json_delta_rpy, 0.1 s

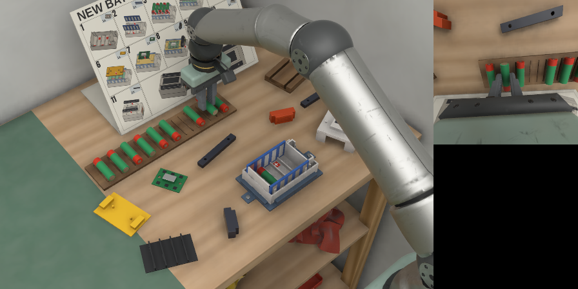R 710 -45 43, 0 0 -100, -1 100 0, 17. Base. Camera -104 582 1065, 51 -41 -75, -63 -78 0

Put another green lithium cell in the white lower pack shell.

{"arm": {"position": {"x": -12.4, "y": -0.6, "z": 14.5}, "grip": 0.12}}
